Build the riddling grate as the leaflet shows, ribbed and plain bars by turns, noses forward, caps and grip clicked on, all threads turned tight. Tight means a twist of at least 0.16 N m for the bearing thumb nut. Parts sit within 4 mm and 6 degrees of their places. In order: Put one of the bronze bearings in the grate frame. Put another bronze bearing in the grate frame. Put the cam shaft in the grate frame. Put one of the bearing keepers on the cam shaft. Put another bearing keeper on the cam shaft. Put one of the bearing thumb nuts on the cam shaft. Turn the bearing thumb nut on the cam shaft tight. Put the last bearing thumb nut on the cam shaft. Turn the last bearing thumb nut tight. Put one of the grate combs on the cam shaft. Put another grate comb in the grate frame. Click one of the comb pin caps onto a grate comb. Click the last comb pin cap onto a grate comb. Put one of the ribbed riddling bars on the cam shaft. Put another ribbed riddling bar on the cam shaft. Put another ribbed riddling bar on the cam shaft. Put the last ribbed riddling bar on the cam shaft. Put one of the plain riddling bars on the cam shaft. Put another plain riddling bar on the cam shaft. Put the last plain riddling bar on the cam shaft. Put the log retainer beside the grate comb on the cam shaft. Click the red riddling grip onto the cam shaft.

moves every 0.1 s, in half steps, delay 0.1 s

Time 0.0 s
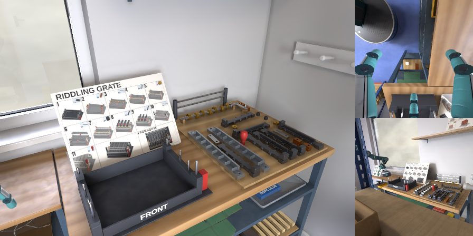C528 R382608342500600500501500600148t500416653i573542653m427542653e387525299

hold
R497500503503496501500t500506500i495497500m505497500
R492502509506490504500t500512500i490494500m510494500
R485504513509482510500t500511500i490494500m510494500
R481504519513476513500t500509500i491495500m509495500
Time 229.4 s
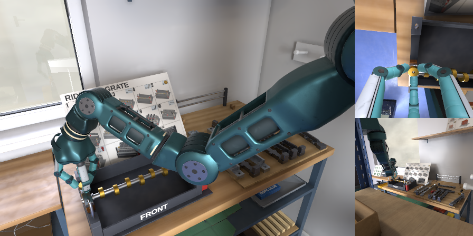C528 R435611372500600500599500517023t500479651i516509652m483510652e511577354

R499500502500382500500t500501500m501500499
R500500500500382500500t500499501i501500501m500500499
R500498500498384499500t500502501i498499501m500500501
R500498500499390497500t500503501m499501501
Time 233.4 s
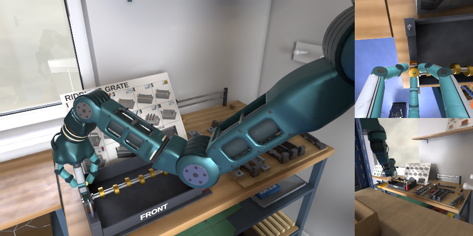C528 R435611372500600501600500497026t500477652i517510652m481511652e511578352

R500500500498384499500m501499500
R500500500500386500500
R499500502500384500500i501500501m498501502
R500500500498386499500t500504500i497498500m502499501
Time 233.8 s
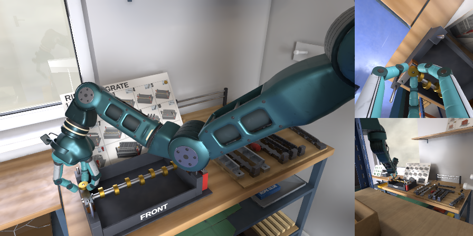C528 R435611372501600501573499568025t500478652i516509652m482511651e507571359

R499498502498388499500
R500498500498414499500t500504500i496498500m504498500
Rt500499500i501501500m504498500
R500500500500516500500t500502499i499499499m501499499
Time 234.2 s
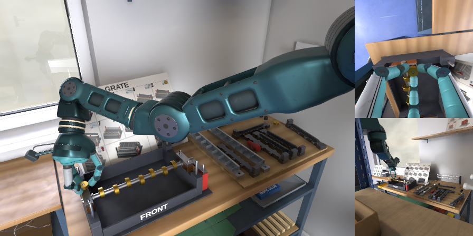C528 R435611372500600501507499600022t500479653i515509652m483510652e497555363

R500500500500568500500t500507497i491495495m508496496
R500500500499600502500t500513495i486492493m513493493
R502500501499612502500t500510496i489494495m511494495
R502500501500614500500t500511495i488493493m513493493
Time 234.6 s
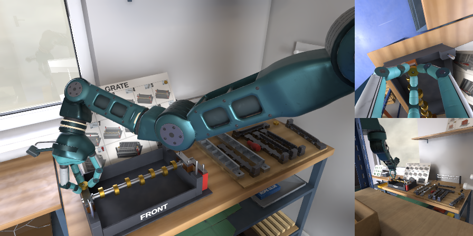C528 R435611372500600501542499591020t500481652i514508652m484509652e502564362

R503500499500616500500t500512495i487492493m515491492
R501500498502616501500t500506498i493496497m508496497
R501500498502616501500t500499500i500500501m500500501
R498500499499566502500i501501500m499500500
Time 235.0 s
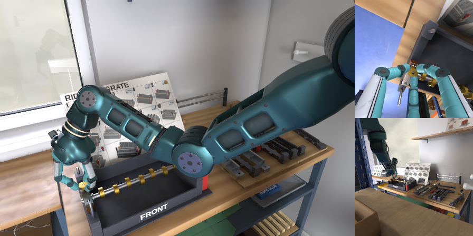C528 R435611372501600500595499531019t500481652i513508652m484509652e510575355

R498500499499478502500t500498500i501501500m499501500
R500502500501410498500t500497500i502501499m499501499
R500500500501388498500t500497500m498501499
R500500500500384500500
